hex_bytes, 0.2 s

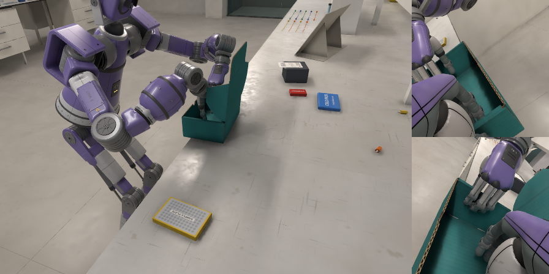R 2 514 937, 7 100 0, 58 -4 82, 40, tips 15 19 125, 21 74 125, 4 75 125, -13 75 122. L 27 520 1090, 3 100 5, 35 -6 93, 13, tips 16 -35 124, 21 -62 124, 4 -63 123, -13 -61 121. Base. Camera 1479, -1 55 83, 100 2 0

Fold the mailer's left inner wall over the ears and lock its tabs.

7FE8028047FD7FD7E2954800800800800800800800800800800800800800800800800800800FE68008008007FE7F1801800800800800800800800800800
